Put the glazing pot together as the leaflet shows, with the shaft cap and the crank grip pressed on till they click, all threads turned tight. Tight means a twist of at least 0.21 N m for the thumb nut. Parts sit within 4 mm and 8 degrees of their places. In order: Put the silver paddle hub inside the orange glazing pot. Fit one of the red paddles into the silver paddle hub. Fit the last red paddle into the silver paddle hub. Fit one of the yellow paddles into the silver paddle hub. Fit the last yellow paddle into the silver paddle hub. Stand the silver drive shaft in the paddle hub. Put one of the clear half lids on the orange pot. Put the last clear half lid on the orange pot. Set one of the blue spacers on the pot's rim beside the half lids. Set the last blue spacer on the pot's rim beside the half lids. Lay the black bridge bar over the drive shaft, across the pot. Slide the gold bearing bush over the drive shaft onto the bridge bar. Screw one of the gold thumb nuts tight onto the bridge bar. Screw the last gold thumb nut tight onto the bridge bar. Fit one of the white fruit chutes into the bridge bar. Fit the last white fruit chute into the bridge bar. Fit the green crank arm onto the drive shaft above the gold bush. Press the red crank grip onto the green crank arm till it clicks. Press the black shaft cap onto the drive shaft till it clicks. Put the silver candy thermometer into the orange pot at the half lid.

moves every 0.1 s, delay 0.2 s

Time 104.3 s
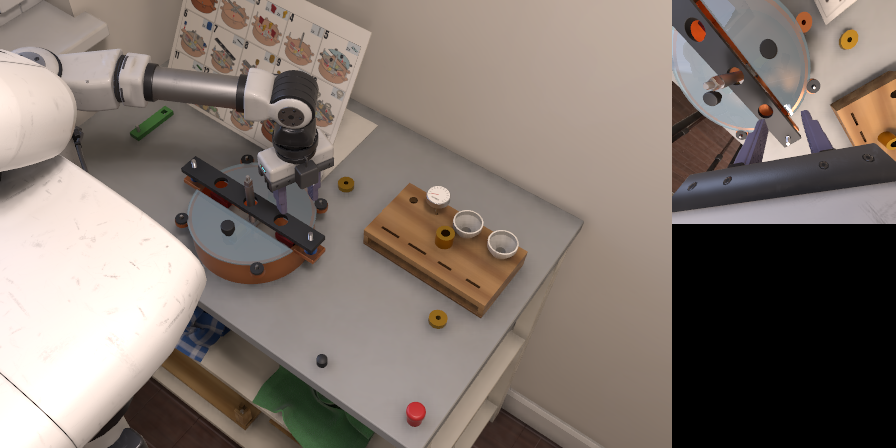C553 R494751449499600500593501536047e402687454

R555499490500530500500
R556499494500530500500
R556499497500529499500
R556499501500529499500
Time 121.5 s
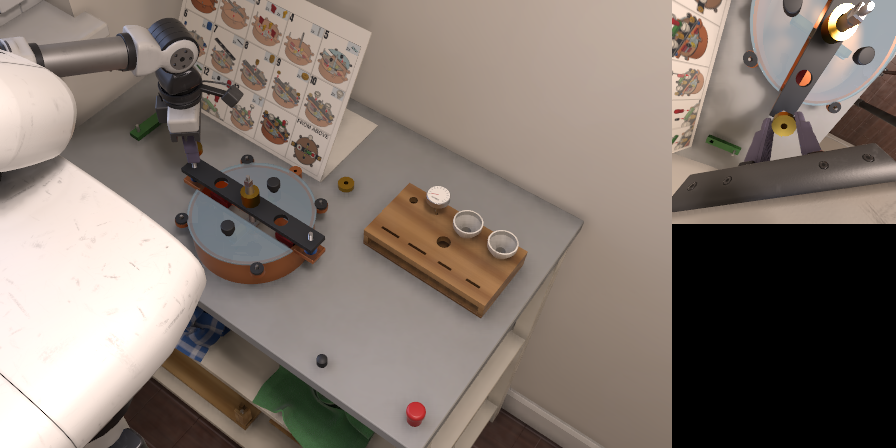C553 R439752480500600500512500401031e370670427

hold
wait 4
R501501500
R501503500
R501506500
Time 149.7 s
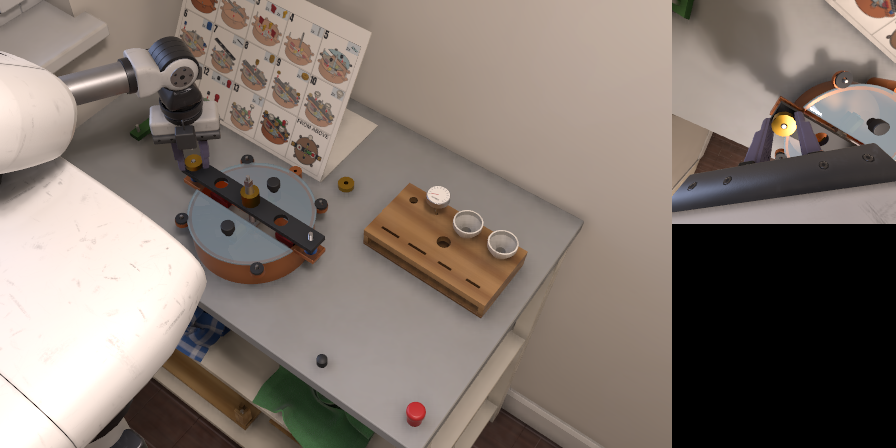C553 R439759480500600500599500488031e366692428

hold
hold
R500500500500502500511
hold
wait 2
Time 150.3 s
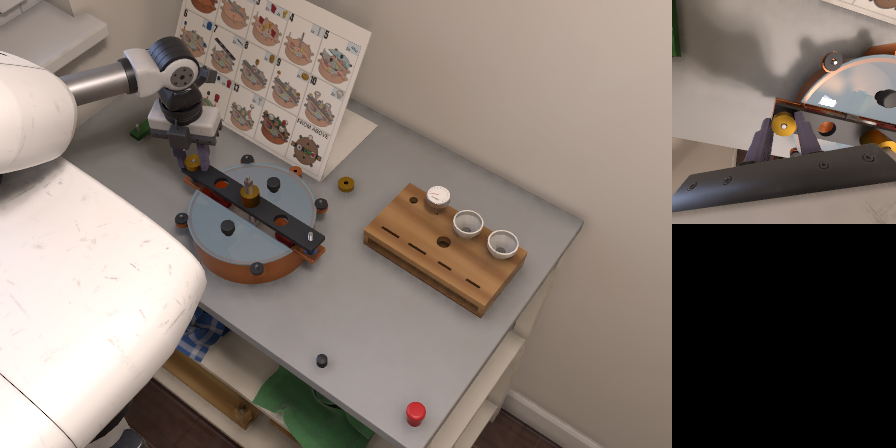C553 R439759480500600500598500482033e366692428

hold
hold
hold
hold
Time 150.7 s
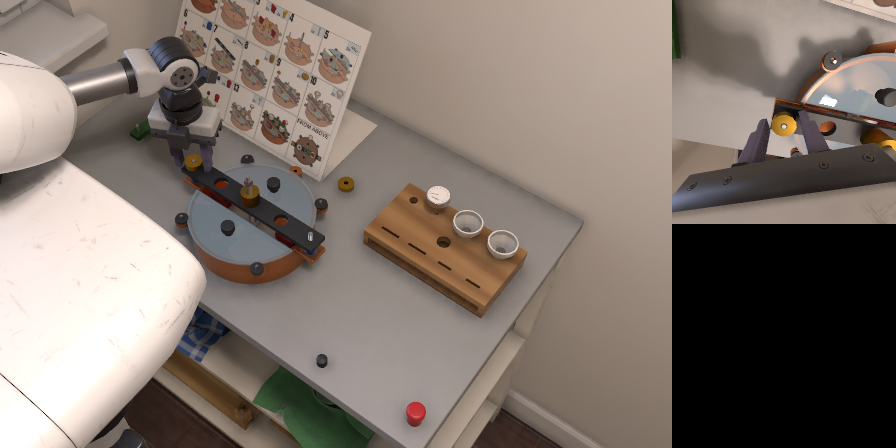C553 R439759480500600500598500481042e366692428

R500492500
R503483500500499500500
R514478501500492500500
R528480503500485500503
R542489505500478500500
R550499506500473500500
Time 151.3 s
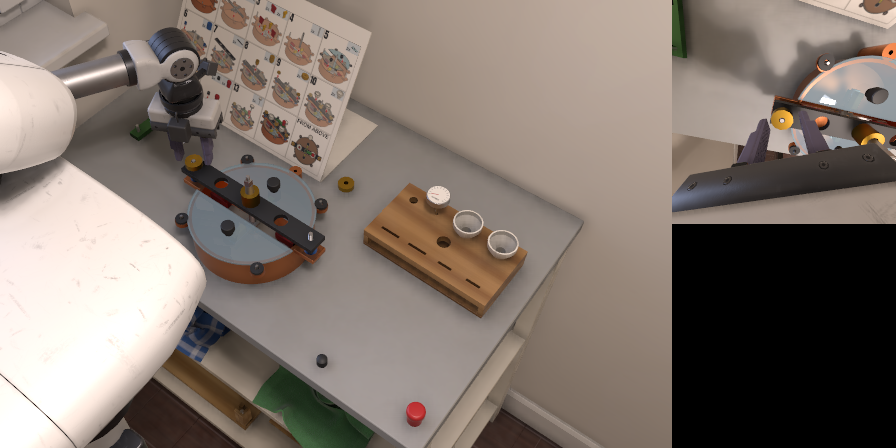C553 R444752480500600500600500491042e369688431

R554506505500470500500
R554509505500470500500
R554509506500470499500
R554510506500470499500
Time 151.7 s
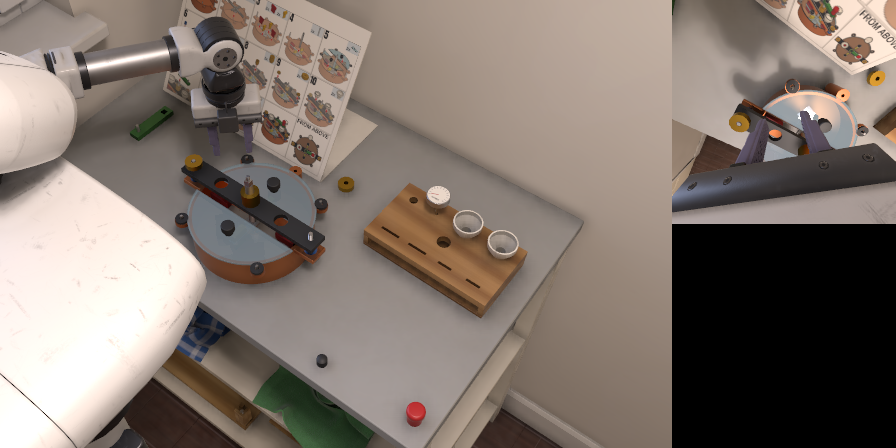C553 R465753483499600500596501529045e384686444

R554509505501470500500
R554510505501471500500
R553511506501471500500e546509518
R551513506500472499500
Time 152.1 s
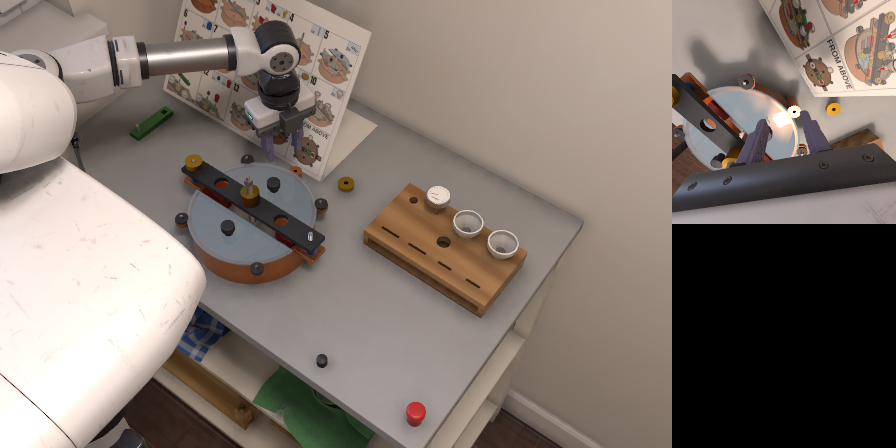C553 R484756485499600500579501562045e403687454

R543516504500476499500
R533519503500482500500
R520518502501489500500
R510514501501494500500
